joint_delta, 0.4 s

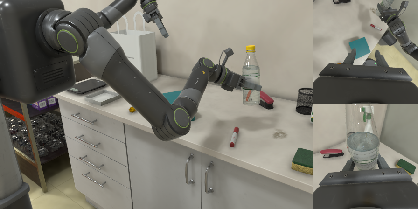R joints 17 35 94 -19 -69 51, 609 -556 195, 60 -70 -39, -73 -68 9, 61. L joints 82 -13 46 40 -103 162, 622 -172 369, -5 -54 -84, -88 -38 30, 58. Torso joints 862. Camera -450 -821 571, 77 51 -39, 53 -84 -5

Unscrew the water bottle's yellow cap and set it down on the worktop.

R499483339444598636498 L499501502500499500500
